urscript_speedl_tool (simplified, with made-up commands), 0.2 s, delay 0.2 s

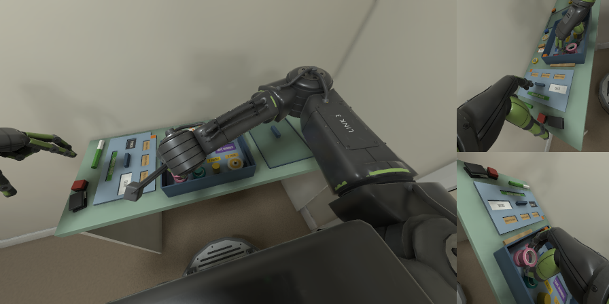R -153 401 244, 5 99 10, -72 -3 70, 37, tips 14 19 124, 24 71 125, 6 71 125, -10 42 56, -22 42 51. L -422 297 181, 0 100 0, -48 0 -88, 96, tips 15 12 123, 24 -105 124, 6 -106 125, -10 -40 66, -21 -39 60. Base. Head -15 52. Camera 1263, 0 79 62, 100 0 0

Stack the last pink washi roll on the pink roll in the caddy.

right: speedl(in_tool([0.003, 0.001, 0.004, 0.00, 0.00, 0.00]), a=5)
right: rq_move(196)
right: set_thumb([0.000, 0.000, 0.000])
right: set_index([0.000, 0.000, 0.000])
right: set_middle([0.000, 0.000, 0.000])
right: set_ring([0.000, 0.000, 0.000])
right: set_little([0.000, 0.000, 0.000])
left: speedl(in_tool([0.000, 0.000, 0.000, 0.00, 0.00, 0.00]), a=5)
left: rq_move(0)
left: set_thumb([0.000, 0.000, 0.000])
left: set_index([0.000, 0.000, 0.000])
left: set_middle([0.000, 0.000, 0.000])
left: set_ring([0.000, 0.000, 0.000])
left: set_little([0.000, 0.000, 0.000])
set_base([0.000, 0.000, 0.00])
set_head([0.00, 0.00])
